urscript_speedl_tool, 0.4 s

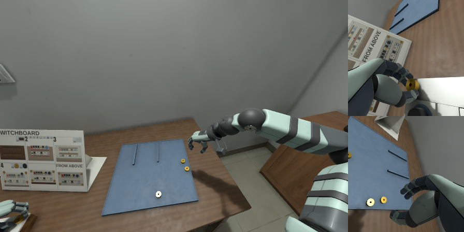R 107 441 345, 0 100 -1, -87 0 49, 35, tips 13 15 104, 20 63 105, 5 63 105, -9 34 56. L -582 564 123, 1 100 1, -58 1 -81, 18, tips 13 -26 104, 21 -58 106, 5 -55 106, -9 -34 51. Base. Camera 1410, 0 59 81, 100 0 0

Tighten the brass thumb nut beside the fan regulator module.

speedl(in_tool([0.001, -0.001, -0.001, 0.00, 0.00, 0.00]), a=5) # right
rq_move(143) # right
set_thumb([0.000, 0.000, 0.000]) # right
set_index([0.000, 0.000, 0.000]) # right
set_middle([0.000, 0.000, 0.000]) # right
set_ring([0.000, 0.000, 0.000]) # right
speedl(in_tool([0.000, 0.001, 0.000, 0.00, 0.00, -0.01]), a=5) # left
rq_move(179) # left
set_thumb([0.001, 0.010, 0.000]) # left
set_index([-0.001, -0.013, 0.003]) # left
set_middle([-0.001, -0.013, 0.002]) # left
set_ring([0.000, 0.000, 0.000]) # left
set_base([0.000, 0.000, 0.000])
